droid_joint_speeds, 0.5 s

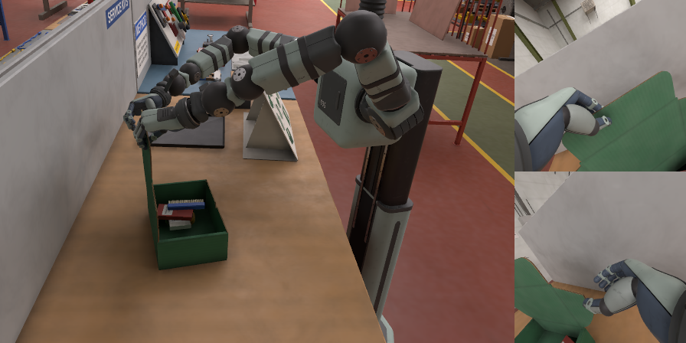R joints 96 53 64 91 -6 -9 -12, 626 -135 227, 9 94 -34, 100 -10 1, 31, tips 12 17 105, 18 61 106, 3 61 105, -10 62 102. L joints 142 24 23 100 3 7 -8, 630 122 298, 27 -42 -87, -96 1 -30, 0, tips 13 -35 104, 18 -44 106, 1 -43 104, -10 -43 102. Torso joints 784. Base. Camera 697 1050 747, -29 -82 -49, -95 30 7

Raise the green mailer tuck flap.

[-0.01, -0.01, 0.00, -0.01, 0.00, -0.01, 0.00, 0.62, 0.000, 0.000, 0.000, 0.000, 0.000, 0.000, 0.000, 0.000, 0.000, 0.000, 0.000, 0.000, -0.13, 0.20, -0.11, 0.42, -0.61, 0.94, -0.72, 1.00, 0.000, 0.000, 0.000, 0.000, 0.000, 0.000, 0.000, 0.000, 0.000, 0.000, 0.000, 0.000, 0.000, 0.000, 0.000, 0.000]
